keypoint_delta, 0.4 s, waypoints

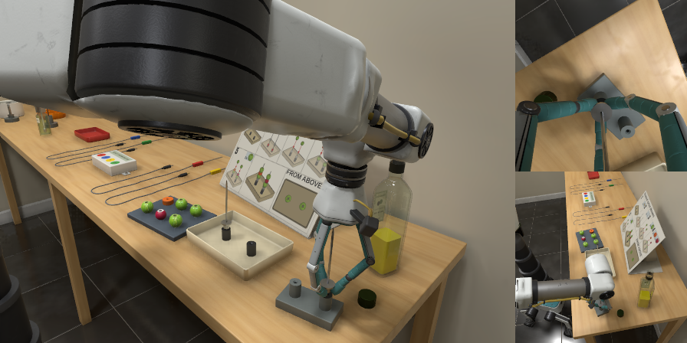R 123 412 503, -5 100 1, -97 -5 26, 10, tips 0 -12 197, 10 5 198, -10 5 198. Camera 474, 0 36 93, 100 0 0

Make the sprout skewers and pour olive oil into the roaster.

R485458522490499503510500496t500505499i488495496m511495497
